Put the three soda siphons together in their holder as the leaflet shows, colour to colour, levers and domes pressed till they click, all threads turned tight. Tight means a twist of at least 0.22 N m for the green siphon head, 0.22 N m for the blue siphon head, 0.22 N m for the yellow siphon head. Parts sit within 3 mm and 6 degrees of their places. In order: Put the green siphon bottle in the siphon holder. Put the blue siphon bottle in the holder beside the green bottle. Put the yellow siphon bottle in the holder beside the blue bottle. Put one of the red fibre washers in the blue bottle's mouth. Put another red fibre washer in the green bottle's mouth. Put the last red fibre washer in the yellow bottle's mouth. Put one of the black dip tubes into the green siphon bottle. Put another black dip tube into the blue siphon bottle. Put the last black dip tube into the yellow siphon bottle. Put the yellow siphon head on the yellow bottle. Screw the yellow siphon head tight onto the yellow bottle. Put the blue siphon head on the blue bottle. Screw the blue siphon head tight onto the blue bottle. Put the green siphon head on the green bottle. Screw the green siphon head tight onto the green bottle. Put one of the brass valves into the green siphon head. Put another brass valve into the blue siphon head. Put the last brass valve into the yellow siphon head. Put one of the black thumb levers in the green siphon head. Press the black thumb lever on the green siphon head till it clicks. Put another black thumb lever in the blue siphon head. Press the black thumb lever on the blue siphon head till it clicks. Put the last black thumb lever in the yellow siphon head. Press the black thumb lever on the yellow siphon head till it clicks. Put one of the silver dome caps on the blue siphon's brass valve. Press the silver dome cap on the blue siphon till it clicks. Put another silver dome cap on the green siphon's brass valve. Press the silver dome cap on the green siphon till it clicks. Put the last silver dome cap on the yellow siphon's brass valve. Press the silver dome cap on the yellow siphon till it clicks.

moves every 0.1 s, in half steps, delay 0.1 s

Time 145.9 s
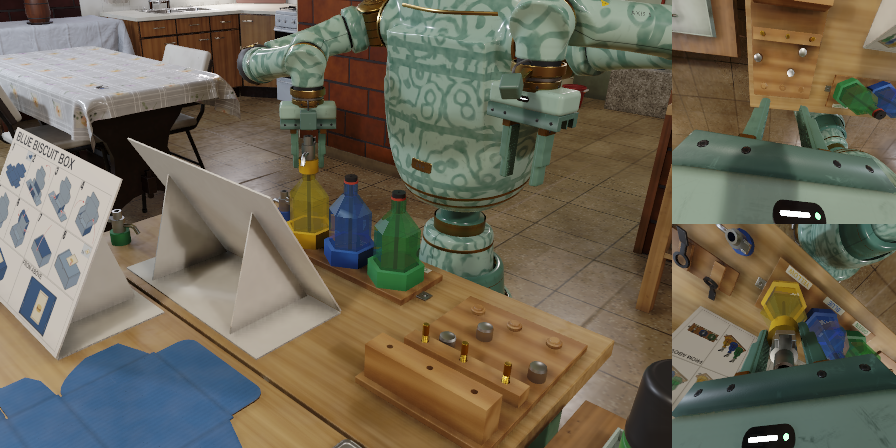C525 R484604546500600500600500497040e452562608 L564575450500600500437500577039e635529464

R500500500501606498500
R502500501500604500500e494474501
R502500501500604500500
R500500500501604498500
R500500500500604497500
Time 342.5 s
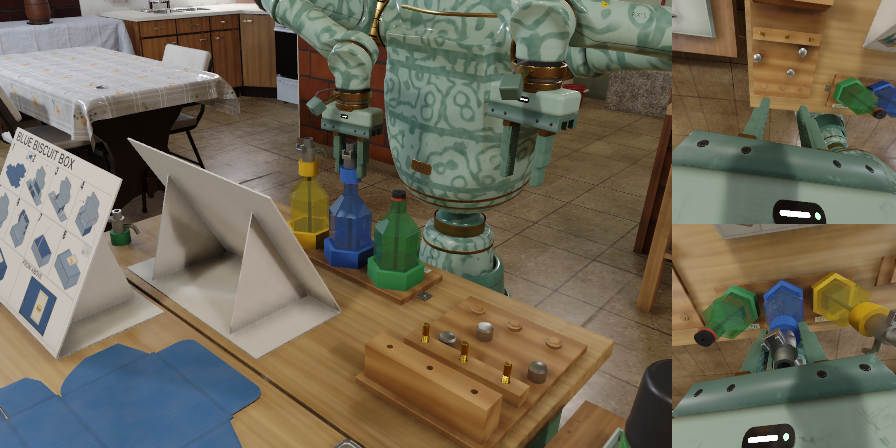C525 R504600524499600500421500562040e466519579 L564575450500600500437500578039e635529464

R500502503
R502502501500500500500
R502502501
R500502503
hold
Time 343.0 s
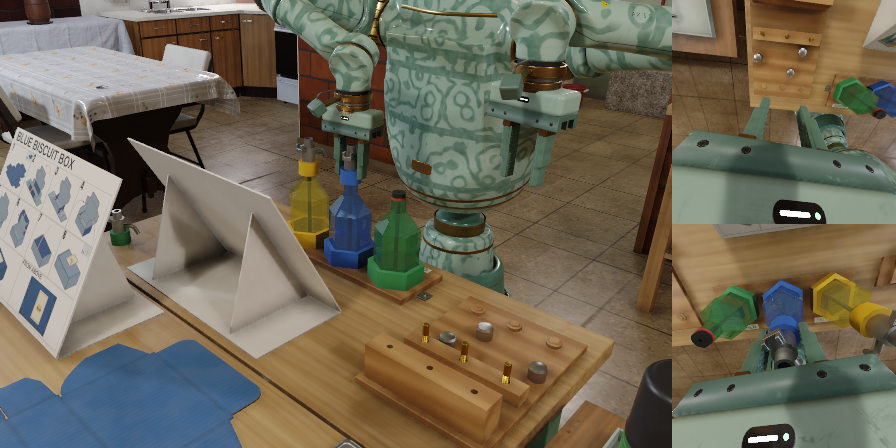C525 R505601525499600500421499561040e466519579 L564575450500600500437500578039e635529464

R500502500
hold
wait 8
R501502498
hold
hold
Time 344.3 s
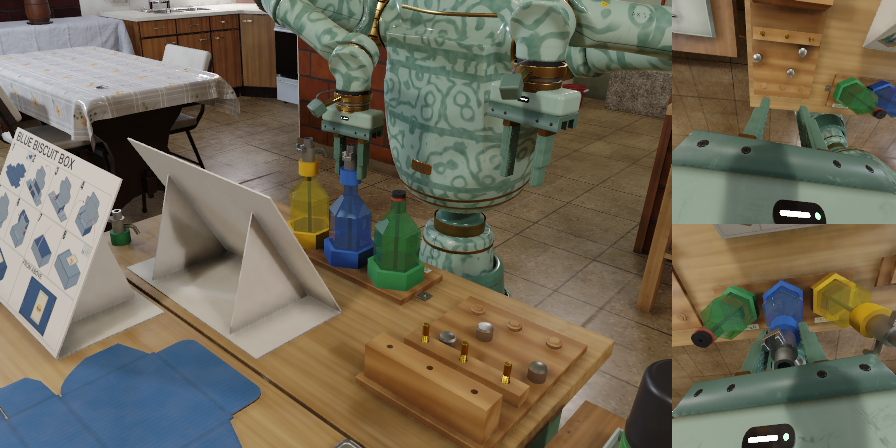C525 R504601525499600500421499561040e466519578 L564575450499600500437500578039e635529464

hold
R500500500
hold
R502502501
R500502503
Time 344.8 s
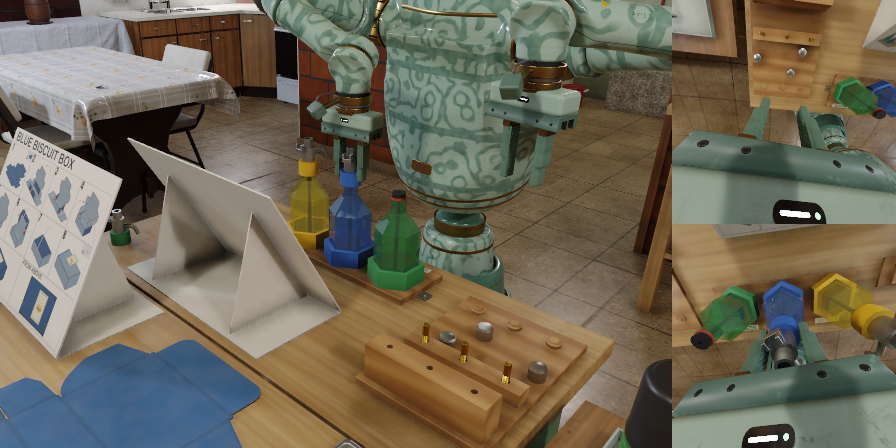C525 R504602524499600500421499561040e466520578 L564575450500600500437500578039e635529464

hold
hold
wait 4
R502502501500538500500
R502502501500576500500
R500502503498590499500
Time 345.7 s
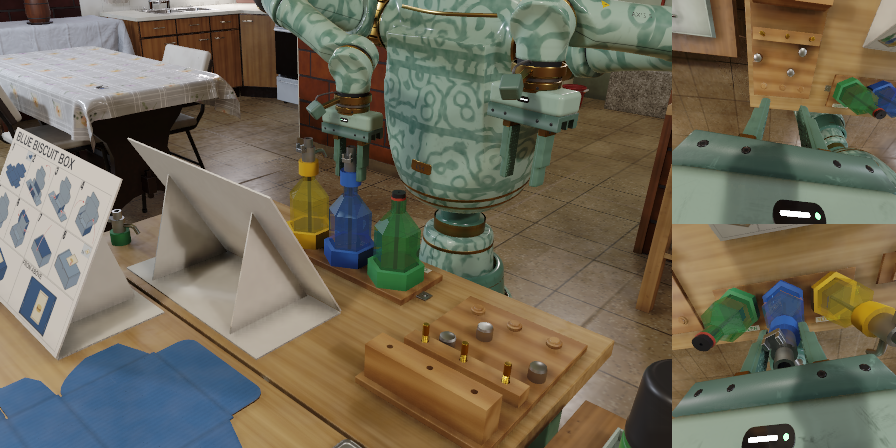C525 R504602524499600500428499569040e466518578 L564575450500600500437500578039e635529464

R500502503498588499500
R502504501498590499500
R502504501498592499500
R502504501497590500500
R502504501497584500500
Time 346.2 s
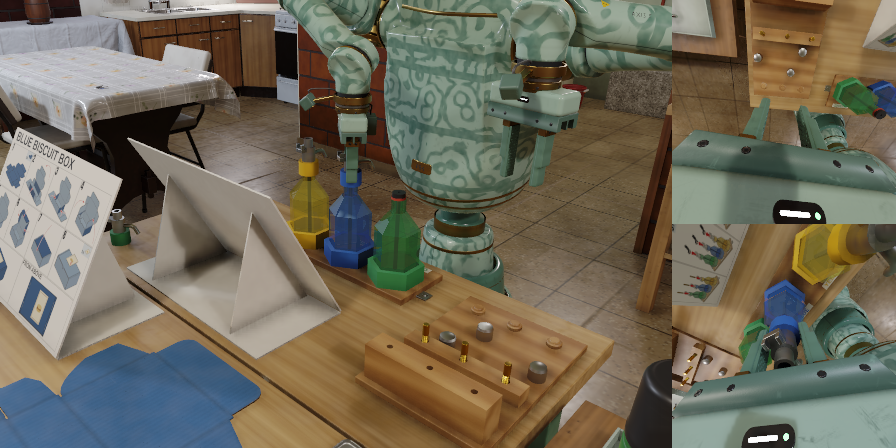C525 R504602524499600501495499600040e472509576 L564575450500600500437500578039e635529464

R502504501497552500500
hold
hold
hold
R500498500500500500500
hold
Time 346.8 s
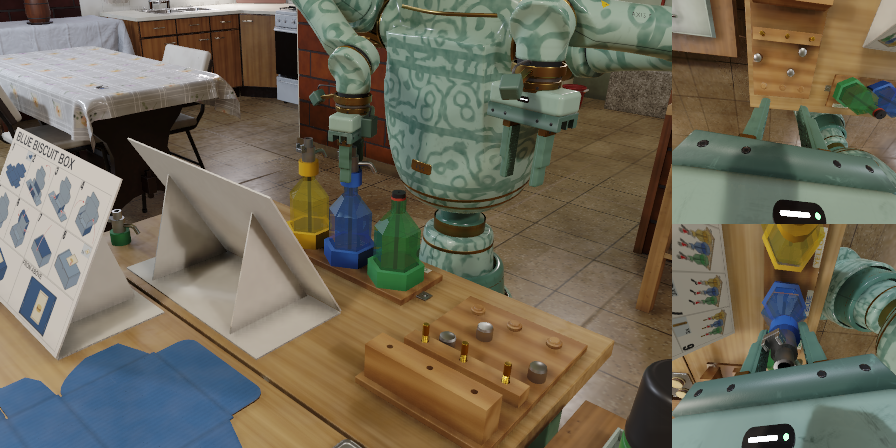C525 R505602524499600500543500590040e476505575 L564575450500600500437500578039e635529464

hold
hold
R502500501500500500510
R502500501500500500504
hold
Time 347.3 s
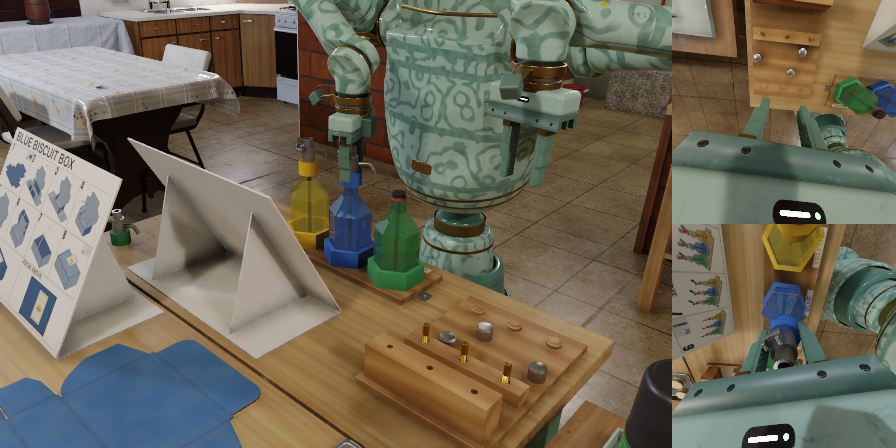C525 R505602524499600501543500590050e476505575 L564575450499600500437500578039e635529464

hold
R500498500500500500540
R500498500500500500540
R500500500500500500540
R499500502499500502533
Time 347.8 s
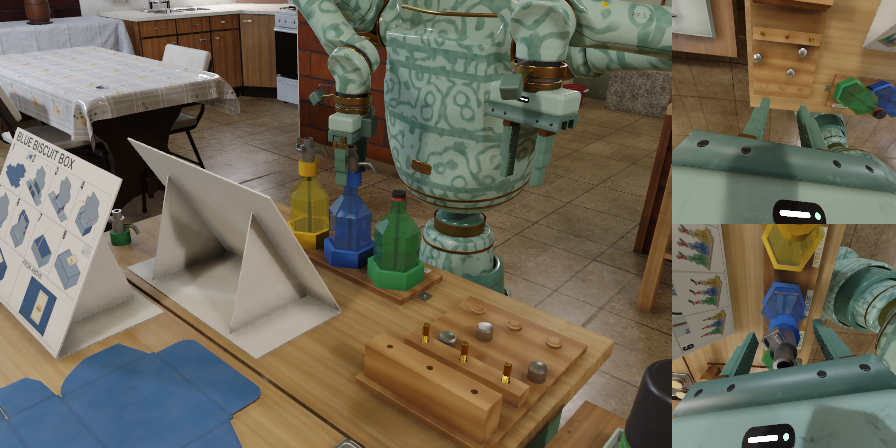C525 R505602524499600501543500590084e476505575 L564575450500600500437500578039e635529464

hold
R502498501500500500500
R502500501500498500500
R500502500500466500500
R500502500500422500500
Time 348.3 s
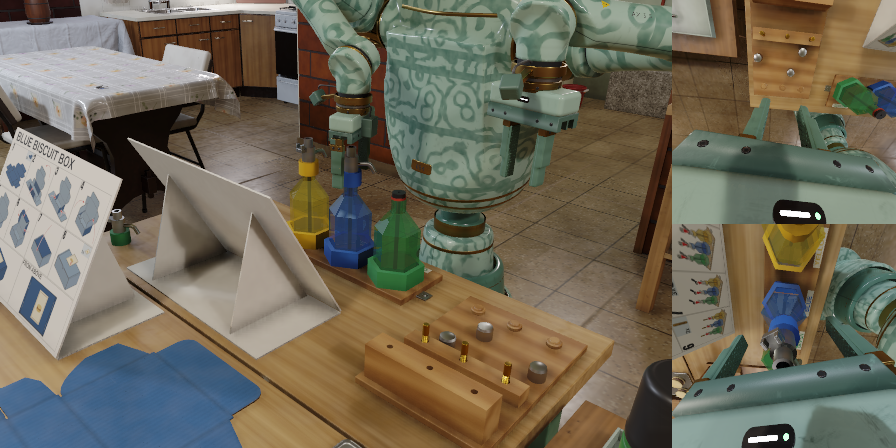C525 R505602524499600500540500592110e476505575 L564575450499600500437500578039e635529464

R500502500500396500500
R500500500500388500500
R500500500500390500500
R502500501500388500500
R502500501502388501500
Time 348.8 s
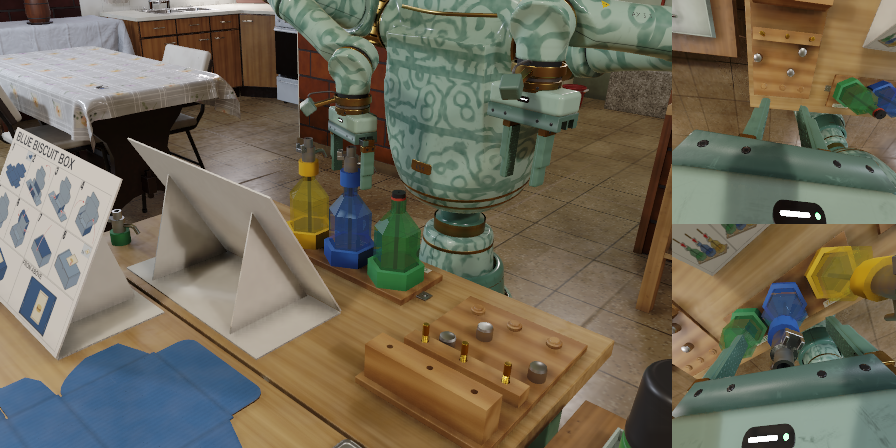C525 R505602524499600500447500585110e468515577 L564575450499600500437500578039e635529464

R500498500500388503500
R500498500502388501500
R499500502502388501500
R499500502502388501500
R502500501500388500500
